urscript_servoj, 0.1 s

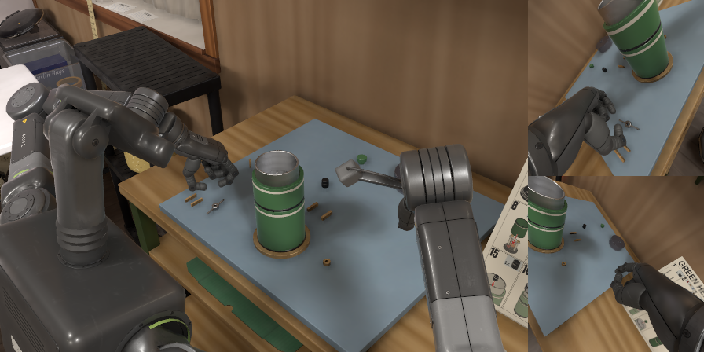R joints 134 70 -83 111 -76 84 -162, 450 -279 185, -1 0 -100, 88 47 -1, 0, tips 33 78 95, 29 110 122, 5 40 64, -10 38 59, -22 37 54. L joints 123 66 -86 136 87 -72 45, 406 174 70, 0 0 -100, -87 49 0, 12, tips 17 -28 106, 18 -66 108, 6 -43 74, -10 -40 67, -21 -39 60. Torso joints 150. Base. Camera -84 -587 745, 52 62 -59, 74 -67 -6
servoj([2.3398, 1.2271, -1.4531, 1.9428, -1.3249, 1.4690, -2.8290]) # right
rq_move(255) # right
set_thumb([0.033, 0.078, 0.095]) # right
set_index([0.029, 0.110, 0.122]) # right
set_middle([0.005, 0.040, 0.064]) # right
set_ring([-0.010, 0.038, 0.059]) # right
set_little([-0.022, 0.037, 0.054]) # right
servoj([2.1418, 1.1564, -1.5084, 2.3755, 1.5099, -1.2572, 0.7808]) # left
rq_move(224) # left
set_thumb([0.017, -0.028, 0.106]) # left
set_index([0.018, -0.066, 0.108]) # left
set_middle([0.006, -0.043, 0.074]) # left
set_ring([-0.010, -0.040, 0.067]) # left
set_little([-0.021, -0.039, 0.060]) # left
set_torso([0.150])
set_base([0.000, 0.000, 0.0000])

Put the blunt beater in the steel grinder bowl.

set_thumb([0.033, 0.078, 0.094]) # right
set_index([0.028, 0.109, 0.121]) # right
set_ring([-0.010, 0.037, 0.059]) # right
set_little([-0.022, 0.038, 0.055]) # right
servoj([2.0803, 1.1782, -1.5357, 2.4018, 1.4369, -1.2103, 0.7745]) # left
rq_move(223) # left
set_index([0.017, -0.066, 0.107]) # left
set_middle([0.006, -0.043, 0.075]) # left
set_base([0.000, 0.000, -0.0004])
